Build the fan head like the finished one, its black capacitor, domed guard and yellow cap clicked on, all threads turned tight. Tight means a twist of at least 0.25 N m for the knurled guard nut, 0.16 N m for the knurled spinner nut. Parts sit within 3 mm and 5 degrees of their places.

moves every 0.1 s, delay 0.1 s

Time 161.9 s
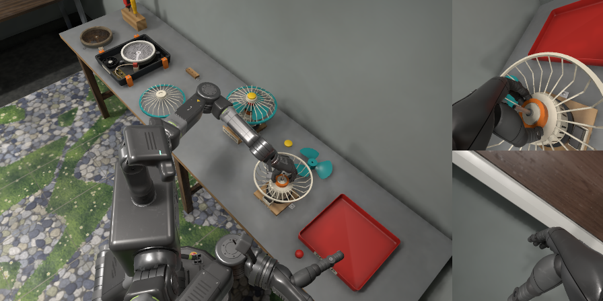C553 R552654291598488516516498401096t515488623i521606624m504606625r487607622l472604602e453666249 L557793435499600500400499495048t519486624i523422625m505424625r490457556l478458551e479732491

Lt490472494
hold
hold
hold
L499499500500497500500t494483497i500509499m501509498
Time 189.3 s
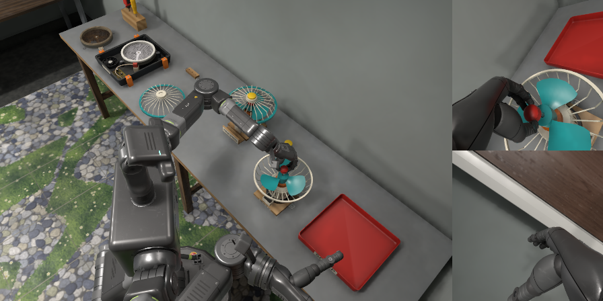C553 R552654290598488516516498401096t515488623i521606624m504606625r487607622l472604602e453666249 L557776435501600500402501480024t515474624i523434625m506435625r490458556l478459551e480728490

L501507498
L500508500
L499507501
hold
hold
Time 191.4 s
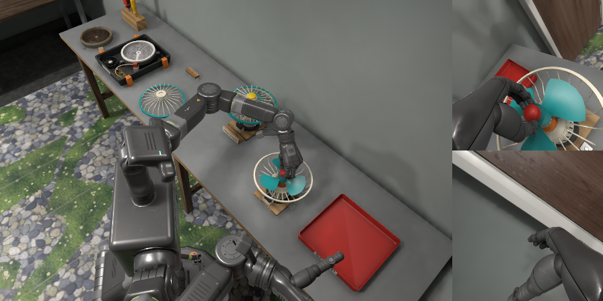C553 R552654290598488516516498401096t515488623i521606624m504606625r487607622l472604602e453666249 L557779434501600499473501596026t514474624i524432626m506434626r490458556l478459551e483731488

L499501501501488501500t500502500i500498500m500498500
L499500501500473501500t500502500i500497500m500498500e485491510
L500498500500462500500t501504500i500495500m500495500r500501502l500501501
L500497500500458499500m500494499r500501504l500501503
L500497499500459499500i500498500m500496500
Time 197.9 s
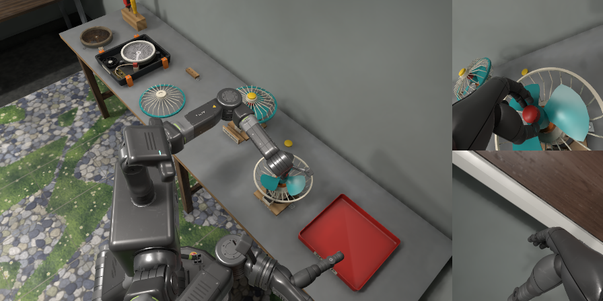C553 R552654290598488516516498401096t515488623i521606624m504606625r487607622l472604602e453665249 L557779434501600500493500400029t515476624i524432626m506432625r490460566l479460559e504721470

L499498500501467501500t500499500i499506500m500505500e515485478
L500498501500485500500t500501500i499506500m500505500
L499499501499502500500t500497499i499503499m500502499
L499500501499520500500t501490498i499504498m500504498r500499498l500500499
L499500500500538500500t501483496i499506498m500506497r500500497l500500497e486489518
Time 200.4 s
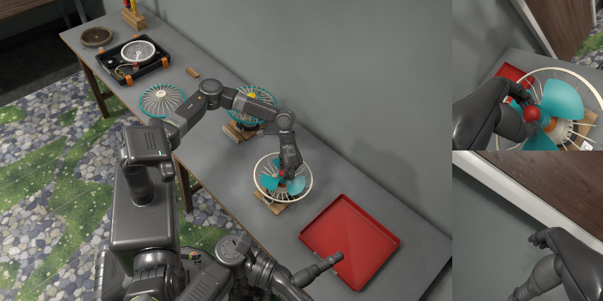C553 R552654290598488516516498401096t515488623i521606624m504606625r487607622l472604602e453666250 L557779434500600499470501595028t516476624i524433626m506432625r490458556l478458551e483725489

L500499501500469500500t499502500i500497500m500497500e482490511
L500499501500462500500t500504500i500494500m500496500r500502502l500501503
L499499500500462500500t500503500i500496500r500501506e486485507
L499499499499463500500r500500505l501503504
L500499499499465500500r500500504l501501504
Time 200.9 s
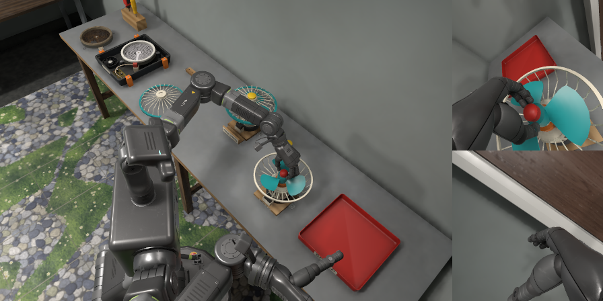C553 R552654291598488516516498401096t515488623i521606624m504606625r487607622l472604602e453665249 L557779434500600500419501559037t516479624i524427626m506427625r490460561l478460554e475719493

L500501499500465501500l500500503e502491499
L501500500500463500500t499500500r500500502l500500503
L501499500500461499500r500500502
L501499500500456500500r500500502l500500502
L501499500500450500500r500500502l500500502e532497480
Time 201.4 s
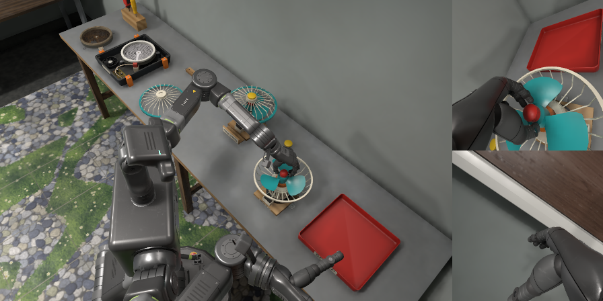C553 R552654290598488516516498401096t515488623i521606624m504606625r487607622l472604602e453665249 L557779434500600499400500492037t515479624i524427626m506427625r490460564l479461558e480718491

L501499499500446500500r500500502
L501499499501445500500
L501501500501444501500e541503466
L501500500500444501500t500498500i499504499m500502500
L500500500500444501500t500495500i499507499m500505500e533492463
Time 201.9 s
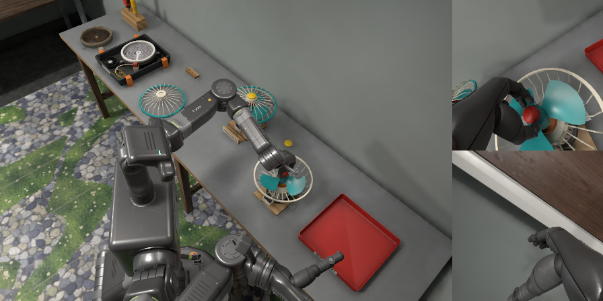C553 R552655290598488516516498401096t515488623i521606624m504606625r487607622l472604602e453666250 L557780434501600500453501412036t515479624i524428626m506427625r490460566l478461560e499718475

L499499500500446501500m500505500e530480460
L499498500501457501500t500495500i500505500m500505500
L499499500500473501500t501501500i500504500m500505500e512498482
L499500501500492500500t501499500i500499500m500501500
L499499501500509500500t501493498i500502499m500503498r500500499l501500499
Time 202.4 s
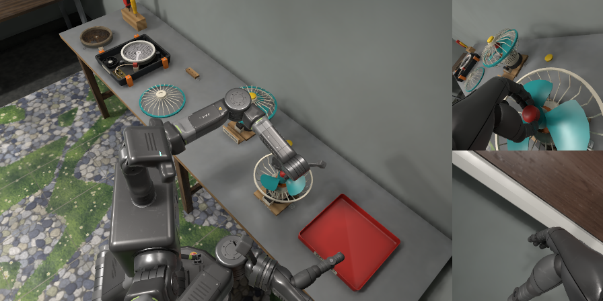C553 R552654290598488516516498401096t515488623i521606624m504606625r487607622l472604602e453665250 L557779434500600501513501401028t515476625i524434625m506433626r490460566l478461560e508713463

L499500501500528500500t501486497i499505499m500506498r500500497l501500497
L499500501499544500500t500488497m500505498
L499499501499553500500r500500497e474491531
L499499501500555500500t500488497i499505498m500505498r500500497l501500497
L499500501500555500500t500486497i499506498m500506498e465494534
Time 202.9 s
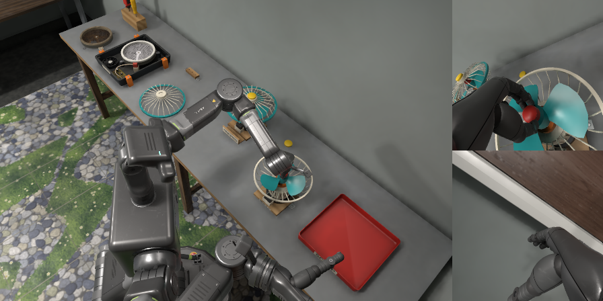C553 R552654290598488516516498401096t515488623i521606624m504606625r487607622l472604602e453666249 L557779434500600500440501420025t516474624i523435625m506434625r490460562l479461557e497710476

L500500501500554500500r500500497
L500499501500554500500t499486496r500500497l500500498
L499499501499554500500l500500498e462505527
L500500502499548500500
L500500502499540500500i499507498r499499498l500499498
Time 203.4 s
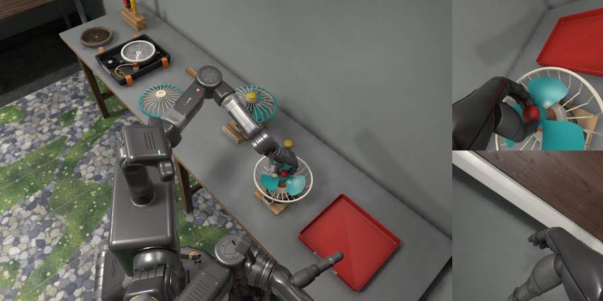C553 R552654290598488516516498401096t515488623i521606624m504606625r487607622l472604602e453665249 L557780434500600500401500512024t516473624i523434625m506433625r491460558l479461553e479711490

L500500501499535500500
L500500501499534500500
L501499502499533500500
L501499502500531500500t499487497r500498499l500499499
L501499501500533500500e505520499
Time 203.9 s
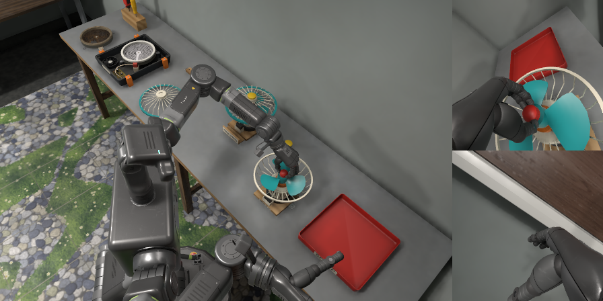C553 R552654290598488516516498401096t515488623i521606624m504606625r487607622l472604602e453665249 L557780434500600500422500563024t516473624i524434625m506433625r490459557l479459552e476713492

L501499501499537500500e510532497
L501499501499540500500t498488497e517533492
L501499501499534500500t499495499i500503499m500503499
L501499501499524501500t500501500i500499500m500499500
L501499500499513501500t500501500
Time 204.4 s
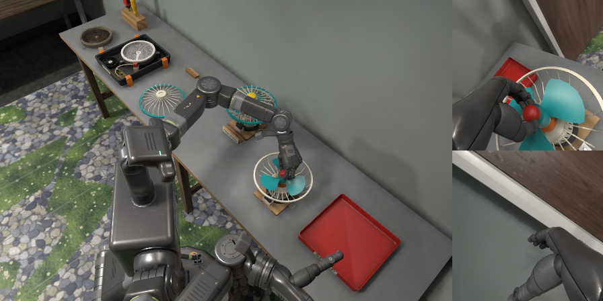C553 R552654290598488516516498401096t515488623i521606624m504606625r487607622l472604602e453666250 L557780434500600499472501596026t516473624i524433625m506432625r490458556l478459551e483725489

Lt500502500i500499500m500499500
L500499500500501500500t499502500i500498500m500498500
Lt499504500i500496500m500496500
hold
Lm500497500r500501502l500501501
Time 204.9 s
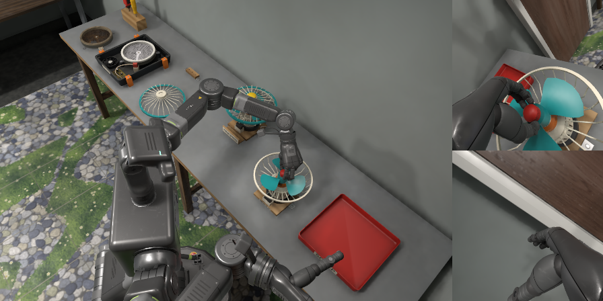C553 R552654291598488516516498401096t515488623i521606624m504606625r487607622l472604602e453666250 L557779434500600499477501597034t516478624i524429625m506429625r490458556l478459551e484725488

Li500499500r500503503l501503503
L500500499i500499500r500502506l501502505
hold
Lr500500503
Lr500500502l500499503
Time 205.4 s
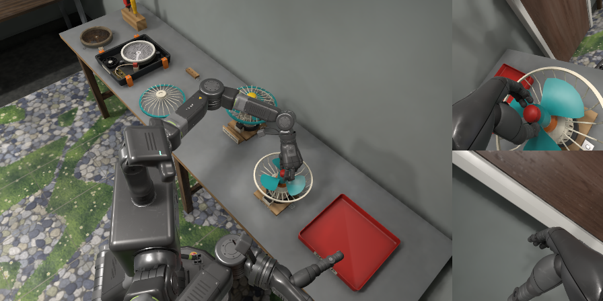C553 R552654290598488516516498401096t515488623i521606624m504606625r487607622l472604602e453666250 L557780434500600499476501597036t516479624i524427625m506427625r490460562l479461556e484725488

Lr500500502
L500500500500498500500r500500502l500500503
L500499500500492500500r500500502
L500499500500484500500r500500502
L500499500500473500500e483490510
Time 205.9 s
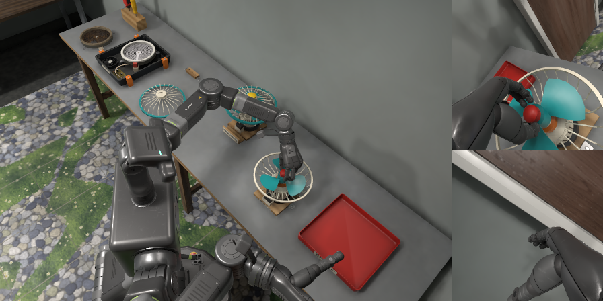C553 R552654290598488516516498401096t515488623i521606624m504606625r487607622l472604602e453666250 L557780434500600499465501594036t516479624i524427625m506427625r490460565l479461559e482725490

L499500500500465500500
L499499500500463500500
L499499500500463500500e490486505
L500498499500464500500
L500499499500464500500e499488500
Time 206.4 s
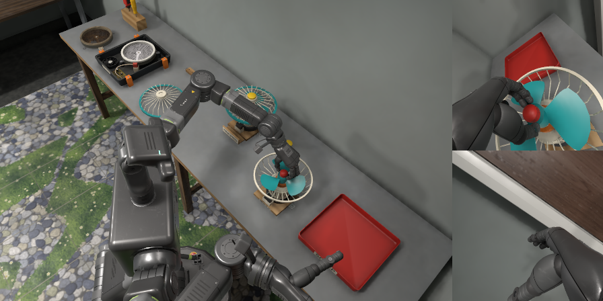C553 R552654290598488516516498401096t515488623i521606624m504606625r487607622l472604602e453666250 L557780434500600500415500553036t516479624i524427625m506427625r490460566l479461559e475718493

L500499500500464500500
L501499500500462500500
L501500500500459500500
L501500500500452500500e527498484
L501499500500446499500
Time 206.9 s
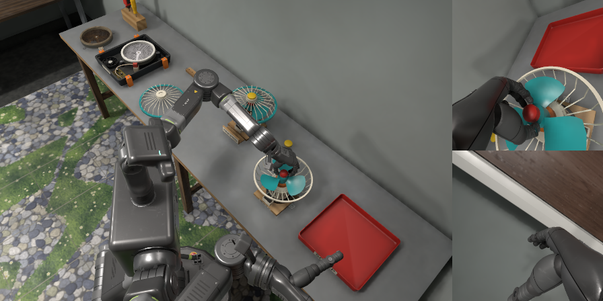C553 R552654291598488516516498401096t515488623i521606624m504606625r487607622l472604602e453666250 L557780434500600500402500481036t516479624i524427625m506427625r490460566l479461559e482716489

L502499500500445499500
L501500500500445500500e541501466
L500500500500445501500
L500500499500446501500t499495500i500504500m500505500e535496462
L499500499500445501500e532483459
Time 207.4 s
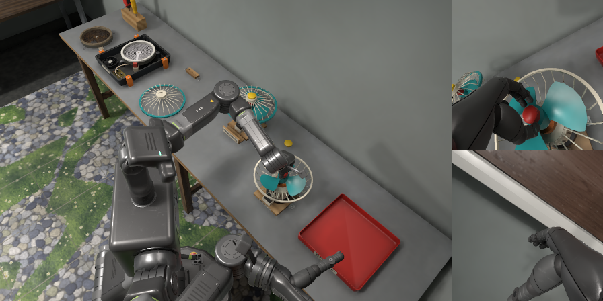C553 R552654290598488516516498401096t515488623i521606624m504606625r487607622l472604602e453665250 L557780434501600500464500407035t515478624i524428625m506428625r490460566l479461559e501716472

L500498500500452501500i500505500m500505500e524484466
L500499501500467501500t500496500i500505500m500505500
L499500501500485501500t501501500m500501500
L499499501500502500500t501499500i499500500m500501499
L499500501500520500500t501494498i499502499m500504498r500500499l500500499
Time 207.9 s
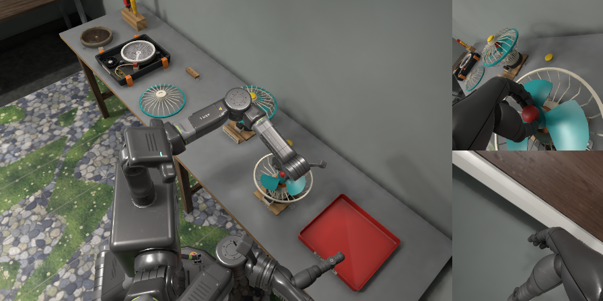C553 R552654290598488516516498401096t515488623i521606624m504606625r487607622l472604602e453666250 L557780434500600501510501401028t515475625i524433626m506432626r490460566l479461559e508713463

L499499500500538500500t501487497i499505498m500507497r500500497l501500497e485488519
L499499500500550500500t500491498i500504499m500504499
L499499501500554500500t499491498i500504499m500505499r500500497
L499499501500554500500t499489497i500504499r500500497l501500498e466495536
L499499501499554500500t499487497i499505499m500506498l500500498
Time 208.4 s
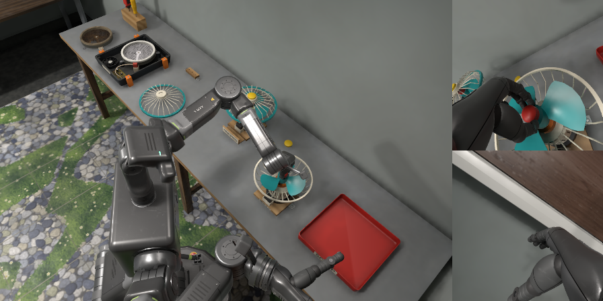C553 R552654290598488516516498401096t515488623i521606624m504606625r487607622l472604602e453665249 L557780434500600501431501428025t516474624i524434625m506433625r490460562l479461556e496709477

L499499501499554500500t499486497i499506499m500507498r500500497l500500498e460500533
L500499501500555500500t499485496r500500497l500500498
L500499501500551499500l500499498
L500499502499543500500i499506498m499508497r500499498l500499498e477501514
L501499502499538500500
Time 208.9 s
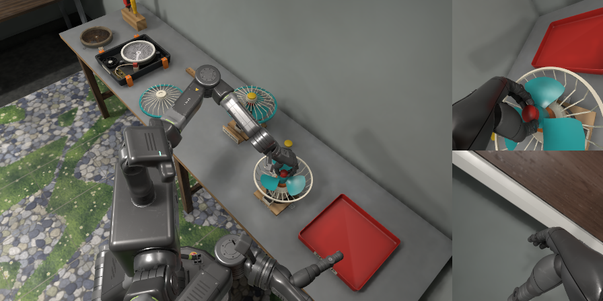C553 R552654290598488516516498401096t515488623i521606624m504606625r487607622l472604602e453666250 L557780434500600501401500513025t516473624i524434625m506433626r491460558l479460553e479710490

L501500501499535500500
L501499502499532500500t498486496r499499499l500499499
L502499502499531500500
L502499501499531500500e503520502
L502499501500534500500r500499499l500499499e507533499
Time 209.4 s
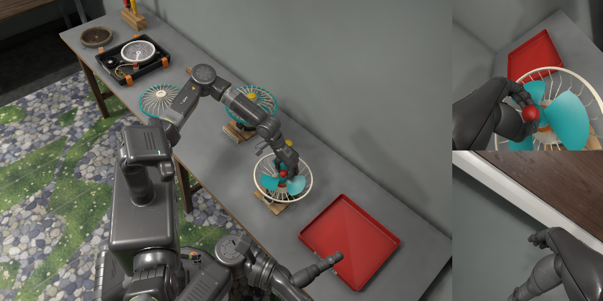C553 R552654290598488516516498401096t515488623i521606624m504606625r487607622l472604602e453666250 L557780434500600500431500572024t516473624i524434625m506433625r490459557l478459552e477714492

L502499501499539500500e513535495
L502499501499538501500t498491498i500504499m500504499
L502499500499530501500t500498500i500501500m500501500l500501500
L502499500499517500500t500501500i500499500m500499500r500501501l500501501
L501499500499501500500t500501500m500498500
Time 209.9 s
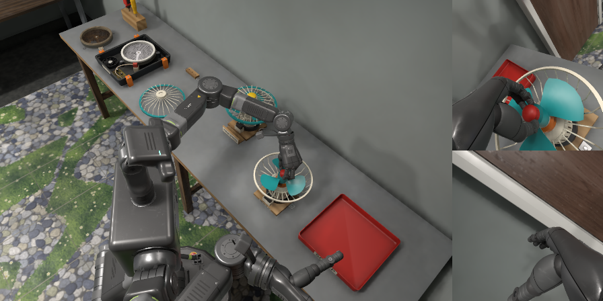C553 R552654290598488516516498401096t515488623i521606624m504606625r487607622l472604602e453666250 L557780434501600500474501596027t517475625i524433625m506433625r490458556l478459551e483724489

L501499500500486501500t499502500i500498500m500497500
L500499500500472501500t499502500i500497500m500497500e485490509
L500499500500463500500t499503500i500496500m500497500
L499499500500461500500i500498500
L499499499499464500500i500499500m500498500r500500503l501501502e491486504
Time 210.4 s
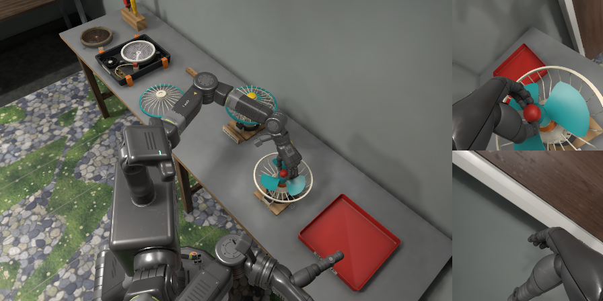C553 R552654291598488516516498401096t515488623i521606624m504606625r487607622l472604602e453666250 L557780434500600500431500572034t516478624i524429625m506429625r490459557l478459552e477720493

L500499499499465500500i500499500l501501504
L500499499500465500500l501501503e500489500
L500500499500463500500t499501500m501499500r500500505
L501499500500463500500l500500502
L501499500500459500500r500500504e518497491
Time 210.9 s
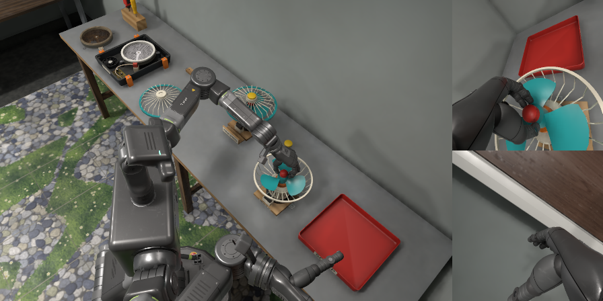C553 R552654290598488516516498401096t515488623i521606624m504606625r487607622l472604602e453666250 L557780434500600500401500515036t515479624i524428625m506427625r490460563l478460556e477715492

L501500500500452500500
L501499500500447500500r500500502l500500502e535497477
L501499500500445500500
L501499500501444500500e541498466
L500500500501445501500l501500501
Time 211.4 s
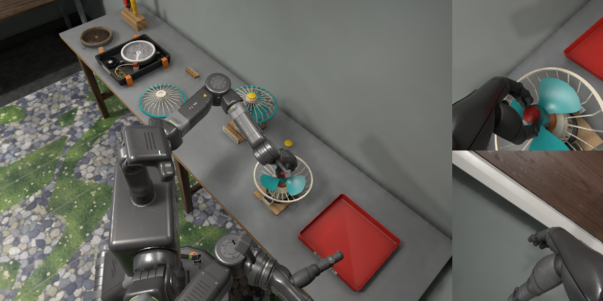C553 R552654290598488516516498401096t515488623i521606624m504606625r487607622l472604602e453665250 L557780434501600500430501428037t515479624i524428625m507427625r490459566l478460558e494714480

L500500499500445501500t500495500i500504500m500505500l501501501e535504463
L500501500500446501500e529494464
L500499500500453501500t500495500i500504500m500505500
L500497500501467500500t500498500i500504500m500505500e515499478
L499501500500484501500t500501500i500504500m500503500
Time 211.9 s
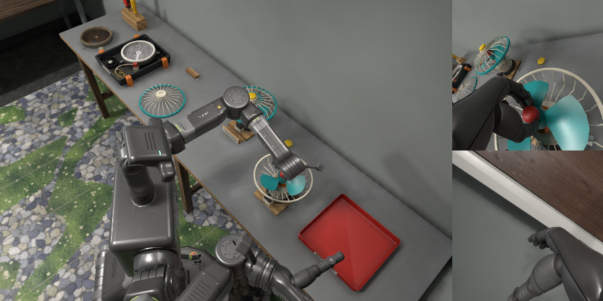C553 R552654290598488516516498401096t515488623i521606624m504606625r487607622l472604602e453665250 L558780434501600501510501400028t515475625i524432625m507431626r490460566l479461559e508714463

L499500501500502500500t500501500i500504501m500501500
L498500500499520500500t500497499i499500500m499503499
L499500500500538500500t501490498i499502499m499505498r500500499l500500499
L499500500500550500500t501485496i499506497m499508497r500500497l500500497e477489528
L499499501500554500500t500488497i499506498m500506498l501500497
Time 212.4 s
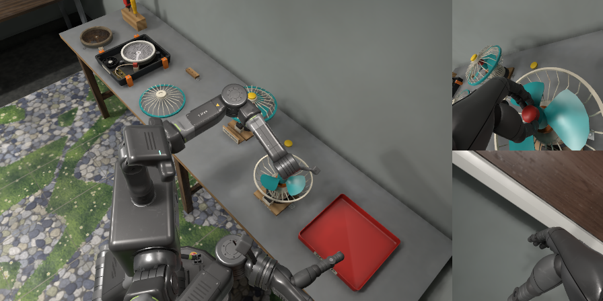C553 R552654290598488516516498401096t515488623i521606624m504606625r487607622l472604602e453665250 L557780434501600501465501406025t516474624i524434625m506433625r490460565l479461558e502712470

L499499501500554500500r500500497
L500499501500554500500t499488497r500500497l501499498e464497533
L500499501499555500500t499487497i499506499m500507498l500500498
L499499501499554500500t499485496i499507498r500500497l500500498
L500499501499551500500r500500497l500500498e467503522
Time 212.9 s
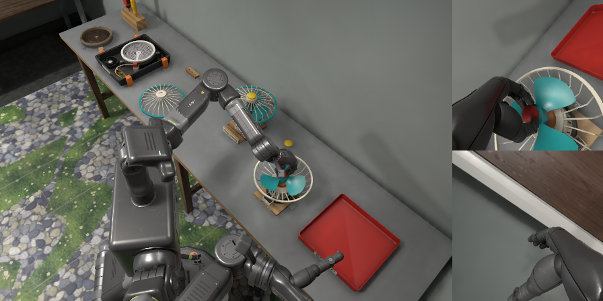C553 R552654290598488516516498401096t515488623i521606624m504606625r487607622l472604602e453666250 L557780434500600500402500480025t516473624i523434625m506433625r490460561l479461555e484711488

L500499501499543500500m500508497l500499498
L500499502499538500500r500499497l500499498
L501500502499534500500
L501499502499533500500
L501499501500532500500t498486496r499499499l500499499
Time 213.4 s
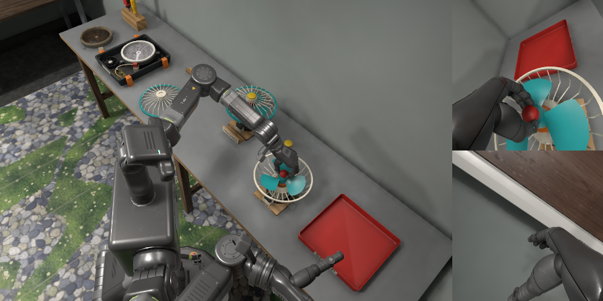C553 R552654290598488516516498401096t515488623i521606624m504606625r487607622l472604602e453665249 L557780434500600500416500554024t516473624i523434625m506433625r490459557l479460552e476712492

L502499501500532500500e504514500
L502499501499535500500e508529498
L502499501499539500500t498485496r500499499l500499499e514535494
L502499501499538500500t499491498i500504499m500504499
L502499501498529501500t500498500i500501500m500501500r500501500l500501500
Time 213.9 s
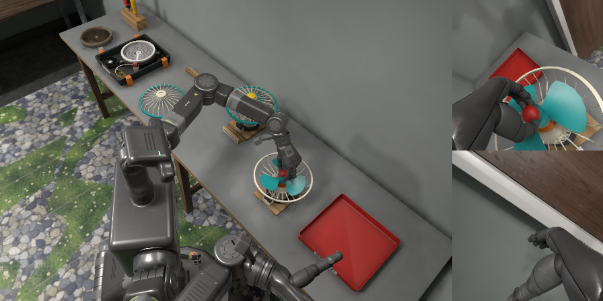C553 R552654291598488516516498401096t515488623i521606624m504606625r487607622l472604602e453666250 L557780434501600500461500592025t516474624i524434625m506433625r490458556l478458551e481724490

L502499500499518501500t500501500i500499500m500499500r500501501l500501501
Lt499502500i499499500m500499500
Lt499502500i500498500m500498500
L500499500t499502500i500498500m500497500
Lt499503500i500497500m500496500
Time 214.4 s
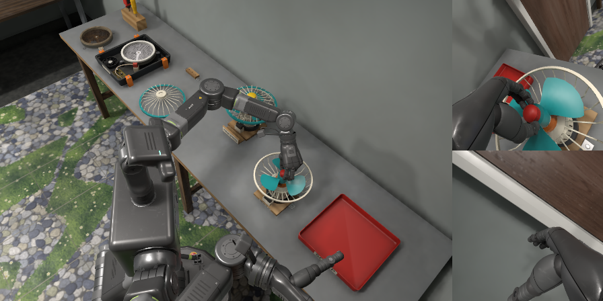C553 R552654290598488516516498401096t515488623i521606624m504606625r487607622l472604602e453666250 L557780434500600499477501597030t516477624i524431625m506431625r490459557l478459552e484725488

Lt499502500m500496500r500500501l501500501
Li500498500r500501504
L500499500500498500500i500498500r500501503l501502505
L500499500500492500500r500501507
L500499500500482500500r500500505l500501503
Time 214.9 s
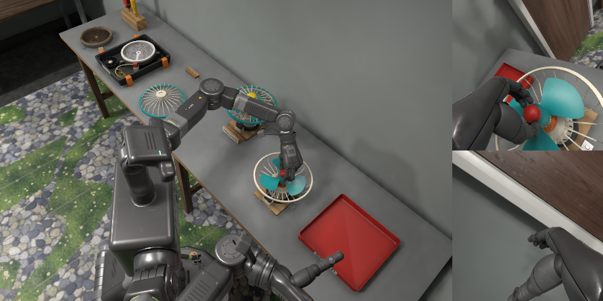C553 R552654290598488516516498401096t515488623i521606624m504606625r487607622l472604602e453666250 L557780434500600499472501596036t515479624i523428625m506427625r490460561l479461556e483725489

L499500500500471500500l500500502
L499499500500465500500r500500502l500500502e481486511
L499499500500463500500
L500499500500463500500r500500501l501500502
L500499499500464500500
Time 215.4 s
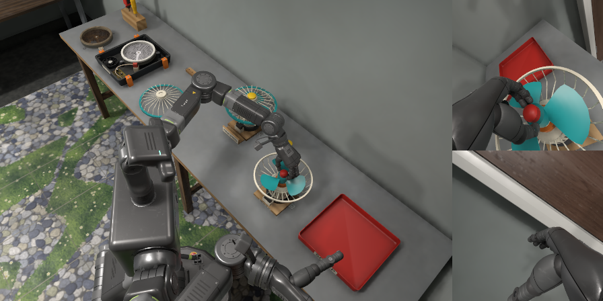C553 R552654290598488516516498401096t515488623i521606624m504606625r487607622l472604602e453666250 L557780434500600500422500562036t515479624i523427625m506427625r490460566l478461559e476719493

L500499499500464500500e499489500
L500500499500463500500
L501499500500462500500
L501500500500458500500
L501499500500452499500e527498484
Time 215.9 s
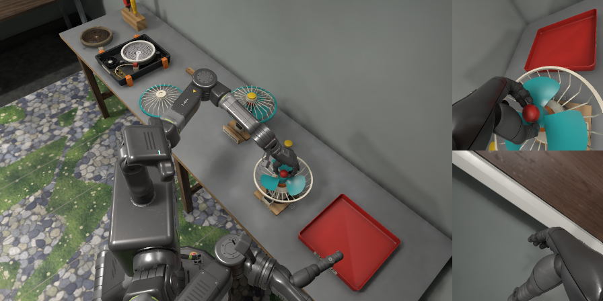C553 R552654290598488516516498401096t515488623i521606624m504606625r487607622l472604602e453665250 L557780434500600500401500489036t515479624i523427625m506427625r490460566l479461559e479717491

L501499500500447499500
L501499500500444500500e540498471
L501500500500445501500
L501499500501445501500
L500500500501446501500t500495500i500504500m500505500e534496463
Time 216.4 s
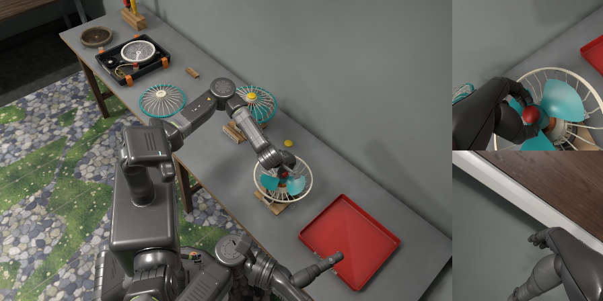C553 R552654290598488516516498401096t515488623i521606624m504606625r487607622l472604602e453666250 L557780434501600500447501415036t515479624i523427625m506427625r490460566l479461559e498718476

L499500500500445501500e531482460
L500499500500453500500t500495500i500504500m500505500e522484468
L500498500500468500500t500501500i500504500m500505500
L499499500500486501500t500501500i500504500m500501500
L499499501500503501500i500504500
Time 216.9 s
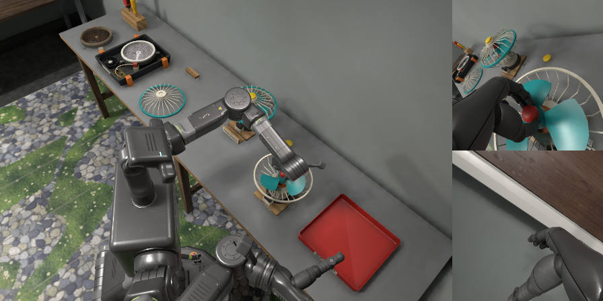C553 R552654290598488516516498401096t515488623i521606624m504606625r487607622l472604602e453666250 L557780434500600501514501401028t515476625i524433625m506432626r490460566l479461559e508713463

L499500501500522500500t500496500i500501500m500503499
L499500500500540500500t501490498i500503499m500506498r500500498l500500499e484490521
L499499500500551500500t501485496i499505498m500508497r500500497l500500497
L499499500500554500500e471491533
L499499501499554500500t500486496i499507498m500509497r500500497
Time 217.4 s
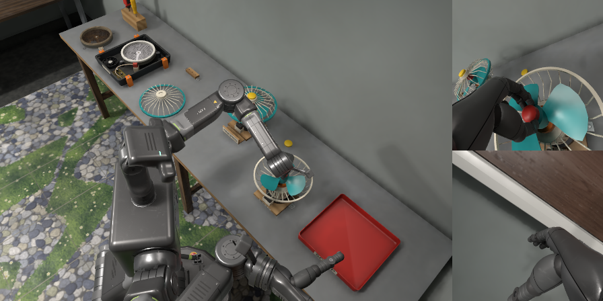C553 R552654290598488516516498401096t515488623i521606624m504606625r487607622l472604602e453665250 L557780434500600501437501422025t516473624i523434625m506433625r490460563l479461557e499710474

L500499501499555500500t499485496i499508498r500500497l501499498e462498535
L500499501500554500500m500509497l501499498
L499499501500554500500r500500497l501499498
L500499501499550500500i499507498l500500498e467502522
L500499501499543500500r500499497l500500498
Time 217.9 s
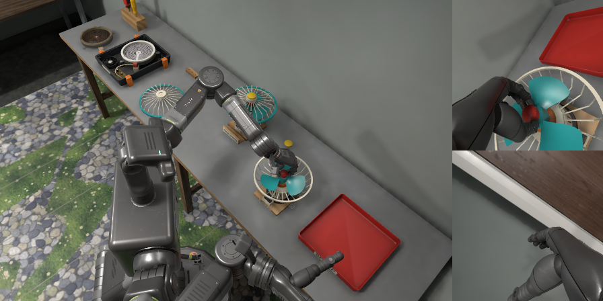C553 R552654290598488516516498401096t515488623i521606624m504606625r487607622l472604602e453665250 L557780434500600500400500500024t516473624i524435625m507434625r490460560l479460554e480710489

L500499501499536500500
L500499501499534500500r500499498l500499498
L501499501499532500500
L501499502499531500500
Re499500500 L501499501499531500500t499484496r499499499l500499499e502520501
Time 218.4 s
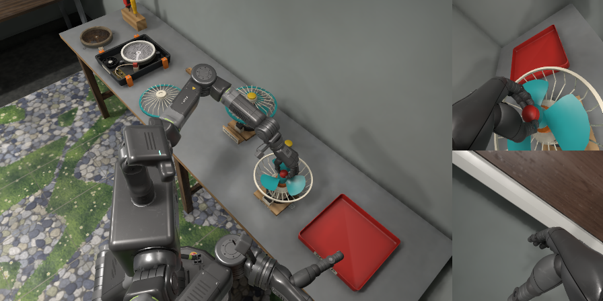C553 R552654290598488516516498401096t515488623i521606624m504606625r487607622l472604602e453665250 L557780434500600500419500559024t516473624i524435625m507434625r490459557l479459552e477712492

L501499501500535500500e507532499
L501499501500539500500e514533494
L501499501499538500500t499491498i500504499m500505498
L501499501499529501500t500499500i500501500m500501500
L501499500499516501500t500501500i500499500m500499500
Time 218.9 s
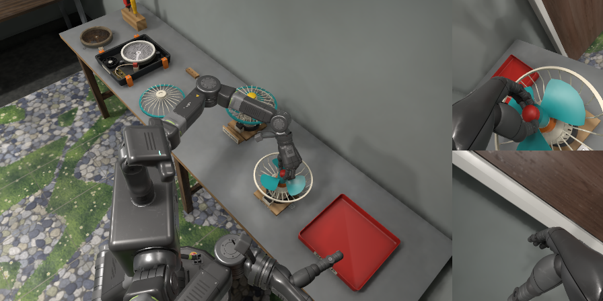C553 R552654290598488516516498401096t515488623i521606624m504606625r487607622l472604602e453665250 L557780434501600500470500595025t517474624i524434625m507433625r490458556l478458551e483724489

L501499500499500501500t499502500i499499500m500499500
L501499500500484501500t499502500i500498500m500498500r501500500
L500499501500471500500t499502500i500497500m500497500e483488510
L499499500500463500500t499504500i500495500m500495500r500501502l500501501
L499499500500462500500t499503500r500501504l500502505
